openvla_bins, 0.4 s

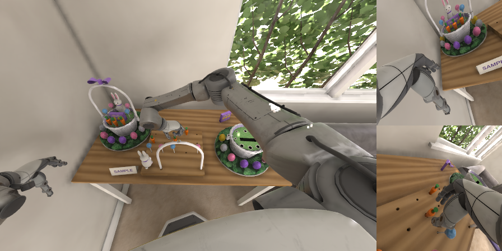R -84 58 760, 0 66 76, 89 -34 30, 46, tips 13 19 134, 26 82 135, 7 82 135, -11 43 71. L -542 214 526, 0 65 76, 30 72 -62, 104, tips 9 10 133, 25 -112 135, 6 -113 135, -11 -113 131. Base. Head -17 49. Camera 723, 0 -66 -75

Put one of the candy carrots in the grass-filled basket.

129 127 128 128 128 128 114 128 128 128 128 128 128 128 128 128 128 128 128 128 128 128 128 128 128 255 128 128 128 128 128 128 128 128 128 128 128 128 128 128 128 128 128
